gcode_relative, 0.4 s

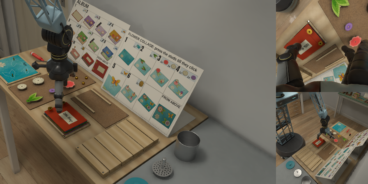R 754 42 904, 5 5 -100, 76 65 7, 136, tips 0 -81 176, 30 121 160, 0 78 178, -30 121 160. Base. Camera 110 -757 1666, 67 45 -59, 61 -79 10

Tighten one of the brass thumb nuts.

G91 G1 X-0.7 Y-0.3 Z0.5 A-0.5 B0.9 C21.3 S109.5
M100 (thumb) 0.0 8.2 0.4
M100 (middle) 0.0 -14.1 0.6
